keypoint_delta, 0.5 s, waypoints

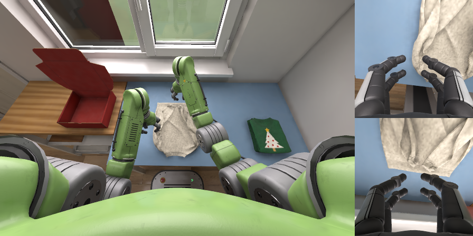R 19 621 480, -3 98 17, -98 1 -18, 29, tips 19 -23 147, 18 22 147, -18 22 147, -18 -22 147. L -143 631 273, 2 100 -1, 99 -2 15, 34, tips 19 25 147, 18 -25 147, -18 -25 146, -18 25 147. Base. Head 0 62. Camera 742, 0 88 47, 100 0 0

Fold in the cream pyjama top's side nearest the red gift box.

R485500506503499491511499509t500500500i500500500m500500500r500500500 L494501459499500494489498508t500500500i500500500m500500500r500500500 B500500500
